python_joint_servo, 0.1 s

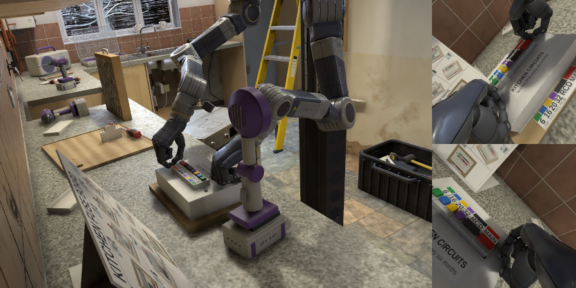R joints -8 65 -83 56 32 -61 63, 572 123 976, 0 0 -100, 98 22 0, 0, tips 14 41 104, 21 54 108, 7 45 70, -10 41 62, -22 41 56. L joints 58 23 -40 91 36 -77 -34, 499 322 970, 1 0 -100, -94 33 -1, 0, tips 18 -41 104, 19 -53 104, 7 -44 69, -10 -41 62, -21 -40 56. Torso joints 728. Base. Camera 868 1016 1402, -41 -83 -37, -87 48 -10
right.servo_j([-0.139, 1.133, -1.452, 0.983, 0.567, -1.068, 1.095])
right.gripper.move(0.000)
right.move_thumb(0.014, 0.041, 0.104)
right.move_index(0.021, 0.054, 0.108)
right.move_middle(0.007, 0.045, 0.070)
right.move_ring(-0.010, 0.041, 0.062)
right.move_little(-0.022, 0.041, 0.056)
left.servo_j([1.014, 0.398, -0.693, 1.583, 0.633, -1.342, -0.594])
left.gripper.move(0.000)
left.move_thumb(0.018, -0.041, 0.104)
left.move_index(0.019, -0.053, 0.104)
left.move_middle(0.007, -0.044, 0.069)
left.move_ring(-0.010, -0.041, 0.062)
left.move_little(-0.021, -0.040, 0.056)
torso.move(0.728)
base.move(0.000, 0.000, 0.000)

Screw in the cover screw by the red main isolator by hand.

right.servo_j([-0.146, 1.133, -1.452, 0.982, 0.569, -1.067, 1.097])
right.move_thumb(0.020, 0.043, 0.102)
right.move_index(0.021, 0.049, 0.106)
left.servo_j([1.015, 0.391, -0.696, 1.567, 0.627, -1.333, -0.604])
left.move_thumb(0.018, -0.039, 0.106)
left.move_index(0.018, -0.055, 0.107)
left.move_ring(-0.010, -0.041, 0.061)
